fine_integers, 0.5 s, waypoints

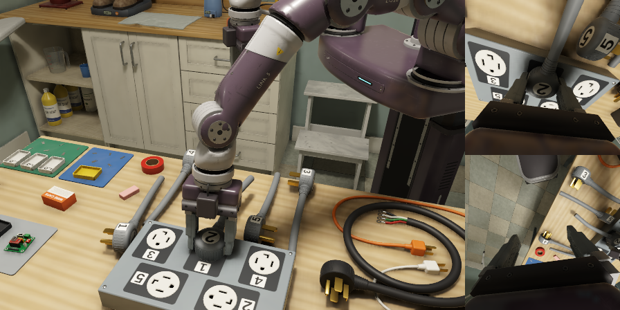R 415 -24 242, 0 0 -100, 0 100 0, 94. L 589 280 64, 10 14 -98, -87 50 -2, 57. Camera 715 772 578, -27 -80 -54, -95 32 0
41512,-2413,24197,-13,-31374,33,9400,58948,28044,6365,-14931,25756,1101,5704

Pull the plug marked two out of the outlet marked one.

41276,-2459,24247,-6,-31389,29,9400,59249,28055,7878,-14924,25728,1308,4708
